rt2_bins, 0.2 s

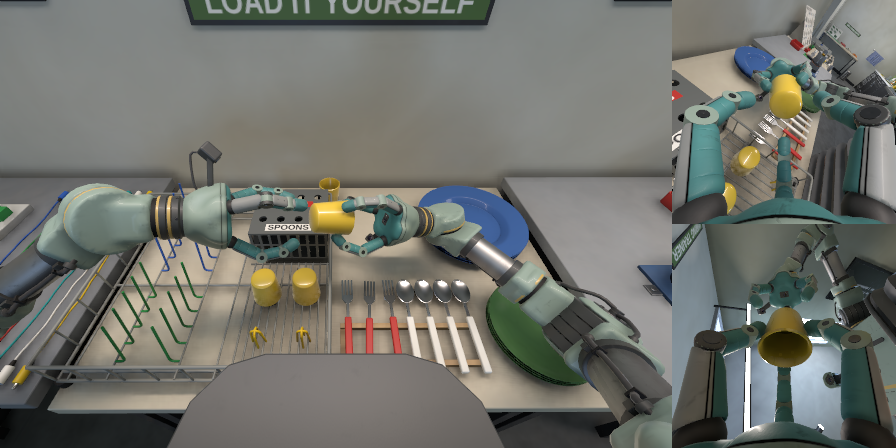R 447 -8 982, -27 90 34, -93 -34 17, 49, tips 0 -31 146, 29 17 146, -29 17 146. L 426 70 1006, 28 -93 -26, -39 -35 85, 73, tips 0 45 146, 38 -22 147, -38 -22 146. Base. Head 0 46. Camera 106 1 1319, 69 0 -72, 0 -100 0

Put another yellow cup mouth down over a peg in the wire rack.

0 128 128 128 128 128 128 194 128 128 128 128 128 128 128 128 128 130 116 123 127 126 125 140 128 124 128 125 131 128 131 129 128 128 128 128 128 128
